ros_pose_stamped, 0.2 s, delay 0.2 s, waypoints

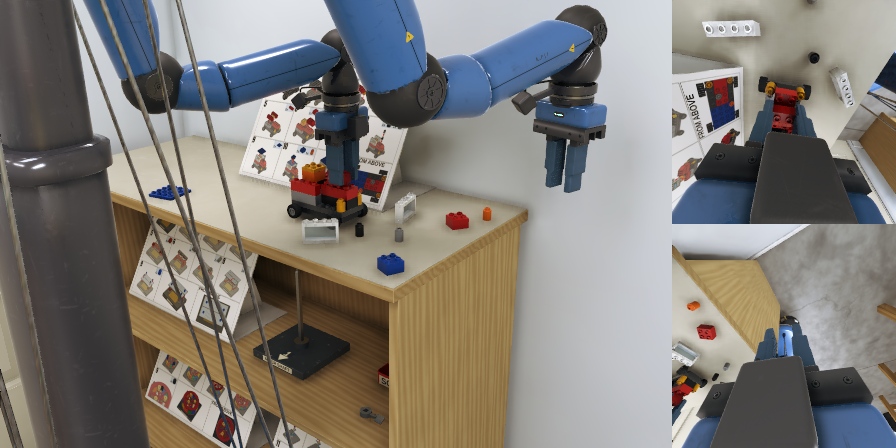R 534 -338 132, 0 0 -100, -26 -97 0, 24. L 451 43 92, 0 0 -100, -100 -1 0, 30. Base. Camera -445 -738 458, 69 62 -36, 66 -75 -3
right_pose: {position: {x: 0.5337, y: -0.3377, z: 0.1316}, orientation: {x: -0.991, y: 0.130, z: 0.001, w: 0.000}}
right_gripper: {position: 0.0243}
left_pose: {position: {x: 0.4511, y: 0.0428, z: 0.0922}, orientation: {x: -0.710, y: 0.705, z: -0.001, w: 0.002}}
left_gripper: {position: 0.0304}
base: {forward: 0.0000, left: 0.0000, turn_left: 0.000}

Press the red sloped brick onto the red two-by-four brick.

right_pose: {position: {x: 0.5339, y: -0.3377, z: 0.1323}, orientation: {x: -0.991, y: 0.130, z: 0.001, w: 0.000}}
left_pose: {position: {x: 0.4509, y: 0.0427, z: 0.0899}, orientation: {x: -0.711, y: 0.703, z: -0.002, w: 0.001}}
left_gripper: {position: 0.0002}
base: {forward: 0.0000, left: -0.0001, turn_left: 0.000}
